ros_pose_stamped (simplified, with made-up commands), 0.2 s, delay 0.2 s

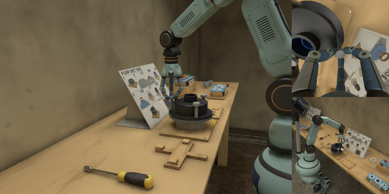R 399 -131 144, 1 0 -100, 98 -21 1, 21, tips 0 -19 146, 16 8 146, -15 11 146. Base. Camera 86 792 372, 42 -88 -23, -91 -42 -4
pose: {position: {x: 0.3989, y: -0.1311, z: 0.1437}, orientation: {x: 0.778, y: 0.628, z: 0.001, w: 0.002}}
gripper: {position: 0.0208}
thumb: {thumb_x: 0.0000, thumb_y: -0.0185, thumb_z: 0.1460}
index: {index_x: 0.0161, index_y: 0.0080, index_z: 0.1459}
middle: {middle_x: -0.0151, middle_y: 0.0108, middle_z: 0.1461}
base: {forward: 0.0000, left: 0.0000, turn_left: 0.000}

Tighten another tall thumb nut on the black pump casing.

pose: {position: {x: 0.3986, y: -0.1311, z: 0.1450}, orientation: {x: 0.907, y: 0.420, z: 0.004, w: 0.001}}
gripper: {position: 0.0058}
thumb: {thumb_x: 0.0000, thumb_y: 0.0025, thumb_z: 0.1340}
index: {index_x: -0.0116, index_y: -0.0043, index_z: 0.1269}
middle: {middle_x: 0.0112, middle_y: -0.0068, middle_z: 0.1270}
base: {forward: 0.0000, left: 0.0001, turn_left: 0.000}
